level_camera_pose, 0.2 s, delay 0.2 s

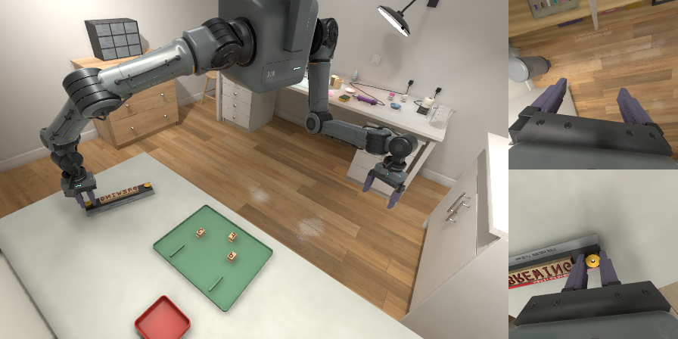R -561 742 648, 0 100 0, -87 0 -50, 25. L 516 603 643, -4 99 -14, -52 10 85, 94. Base. Camera 1580, 6 63 78, 100 -10 0
R360686412500600500413500450025 L629651411496599486448510585094 B500500500

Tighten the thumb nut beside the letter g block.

R360686412500600499407500535019
